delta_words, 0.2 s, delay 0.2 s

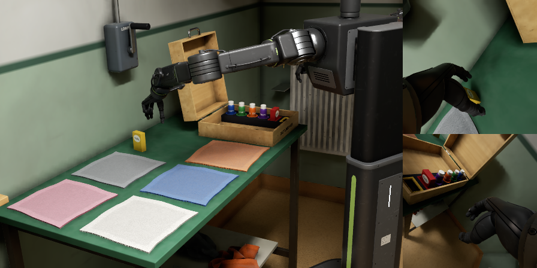R 447 549 2231, 0 100 0, -97 0 25, 37, tips 13 14 105, 20 64 106, 5 65 106, -9 34 55, -18 33 50. L -199 586 1864, 1 100 0, 65 -1 -76, 69, tips 13 2 105, 20 -80 106, 5 -80 106, -8 -34 56, -18 -32 50. Base. Camera 1532, -1 33 94, 100 4 0

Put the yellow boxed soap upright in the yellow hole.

R right 0 tipaway 0 open 1t500500500i500500500m500500500r500500500l500500500 L left 68 down 8 near 8 ccw 6 open 2t500500500i500499500m500499500r500500500l500500500 B500500500
